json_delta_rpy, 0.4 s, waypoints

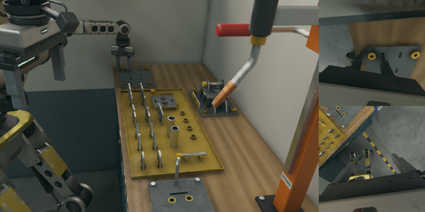R 349 -257 396, 0 0 -100, 0 -100 0, 110. L 124 695 24, 0 0 -100, 99 16 0, 42. Base. Camera 683 -681 653, -22 84 -50, 96 27 4

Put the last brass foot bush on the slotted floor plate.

{"left": {"position": {"x": 5.9, "y": -5.2, "z": 37.0}, "rotation": {"roll": 0.0, "pitch": 0.0, "yaw": -3.7}}, "base": {"forward": -0.1, "left": 0.0, "turn_left": 0.0}}
